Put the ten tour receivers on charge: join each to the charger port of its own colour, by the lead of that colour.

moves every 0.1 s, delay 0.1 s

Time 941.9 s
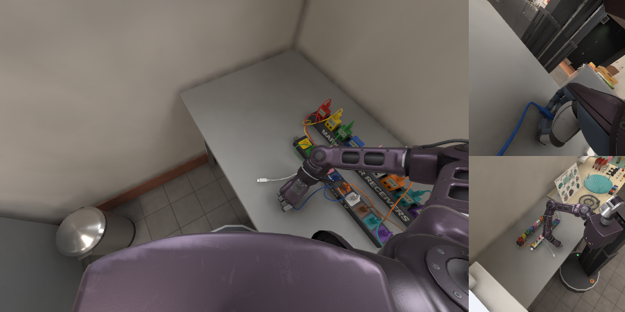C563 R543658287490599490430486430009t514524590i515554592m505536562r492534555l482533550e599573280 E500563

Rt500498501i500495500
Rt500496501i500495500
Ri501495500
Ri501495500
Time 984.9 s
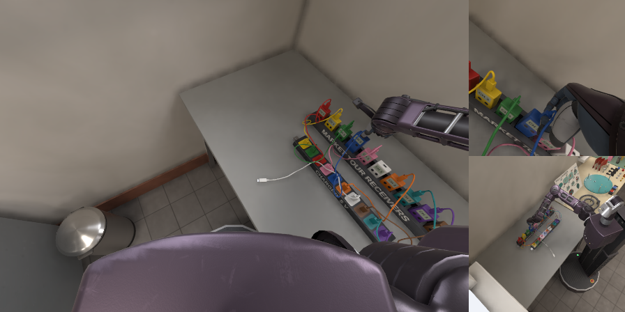C563 R605626335496600504587502549000t514529590i516545592m506538553r491535547l482535543e610548267 E500563

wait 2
R499501499
R499504499
R499507499500500499500
R499508499
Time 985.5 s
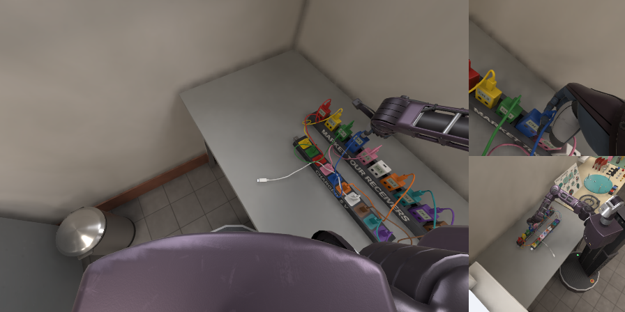C563 R605627335496600504587502549000t514529590i516545592m506538553r491535547l482535543e610548268 E500563

R499508499501500499500
R499507499501500499500e500508498
R499507499
R500507499
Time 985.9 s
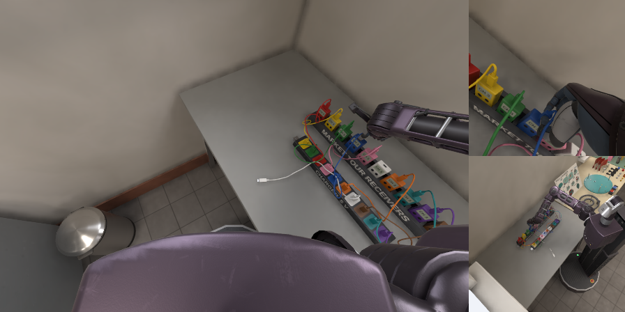C563 R605630335497600505587500549000t514529590i516545592m506538553r491535547l482535543e610550269 E500563

R499505500
R499504500
R499503500
R499502499
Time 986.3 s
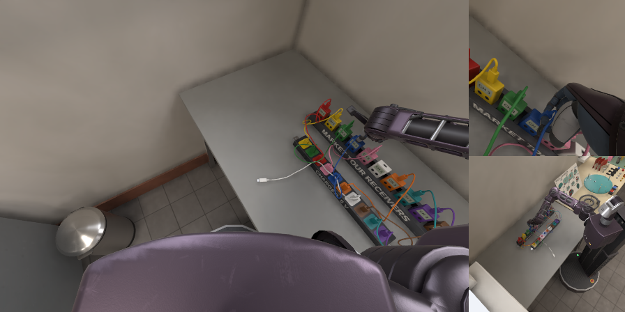C563 R605632335497600505587500549000t514529590i516545592m506538553r491535547l482535543e609551269 E500563

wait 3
Rt501507497i501494496r500501501
R498500499t500501499i500501499m500499504r500499502l501499502
R498499499t500494501i499510500m500498507r500499505l501498505
Rt500491502i499512500m500500505r500498507l501498506
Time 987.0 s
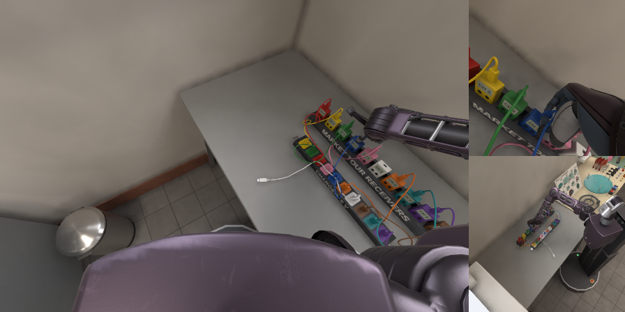C563 R605633334497600505587500549000t514529590i516546591m506538554r491535548l482535544e609551270 E500563

R499498499500500498500t500491501i499511500m499500505
R499498499500499497500t500496500i499505500m499500504r500500504l500500503
R499499499499494496500l500500501
R499500499499488496500e503504491
